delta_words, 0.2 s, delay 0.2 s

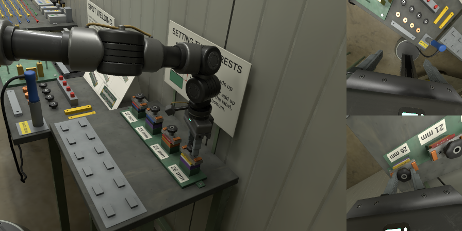R 118 580 742, 0 100 0, -28 0 96, 34. L -630 333 1094, 0 100 0, 79 0 -61, 110. Base. Camera 683, 5 53 84, 100 -10 0

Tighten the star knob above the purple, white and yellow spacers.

R left 1 away 1 cw 51 close 11 L right 0 tipaway 0 B500500500
